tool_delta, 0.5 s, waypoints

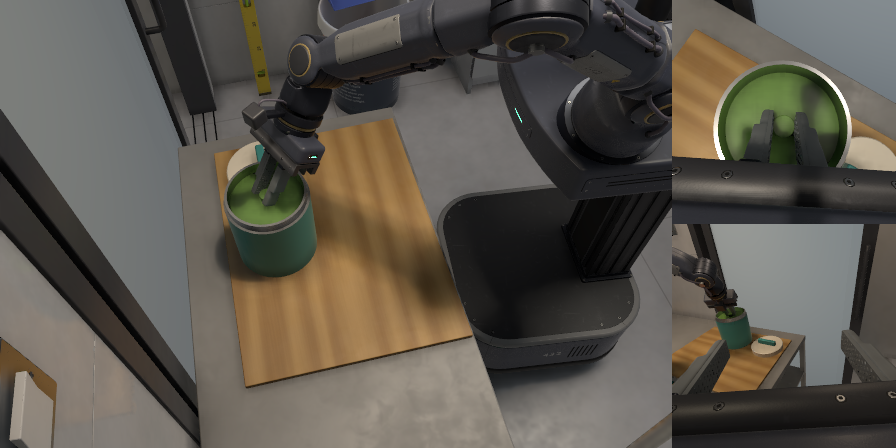R 135 564 1092, -79 11 -60, -60 0 80, 110. L -150 744 571, -44 83 -34, -61 0 79, 20. Base. Camera 1685, -5 83 56, 100 6 0

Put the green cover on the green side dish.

R500500500500500500500 L499500501500500500518 B500500500
